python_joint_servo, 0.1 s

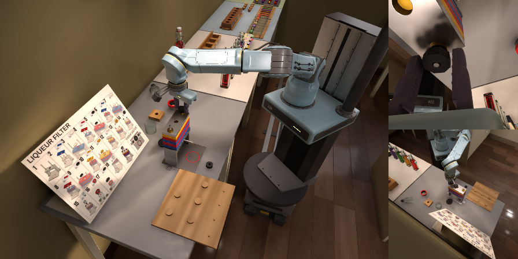R joints -23 63 -71 70 27 100 86, 678 -79 1059, -1 -1 -100, 38 -93 1, 35. Torso joints 586. Base. Camera 1024 636 1689, -37 -62 -69, -87 50 1
arm.servo_j([-0.403, 1.103, -1.245, 1.228, 0.468, 1.746, 1.503])
arm.gripper.move(0.035)
torso.move(0.586)
base.move(0.000, 0.000, 0.000)

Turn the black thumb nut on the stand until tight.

arm.servo_j([-0.367, 1.050, -1.113, 1.194, 0.391, 1.674, 1.099])
